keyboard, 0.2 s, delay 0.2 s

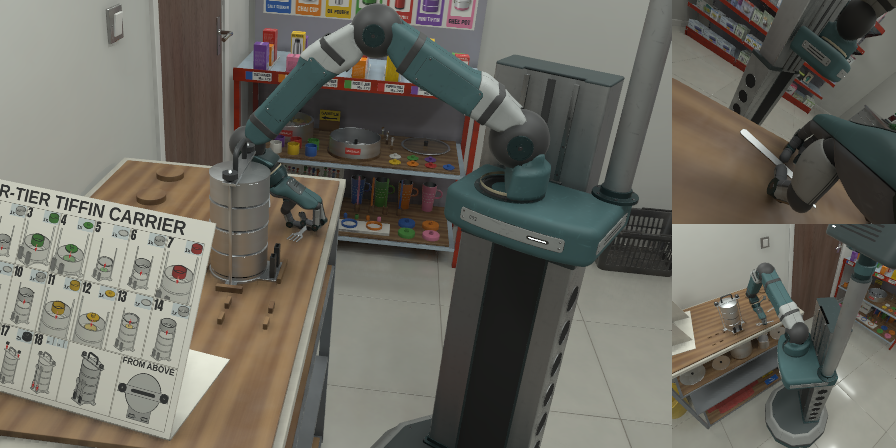R -20 713 1385, 9 99 9, 95 -6 -32, 1, tips 18 32 105, 19 53 107, 7 44 70. Base. Camera 1620, 3 45 90, 100 -6 0

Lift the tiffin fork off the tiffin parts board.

> r7 x1 middle 0 0 -1
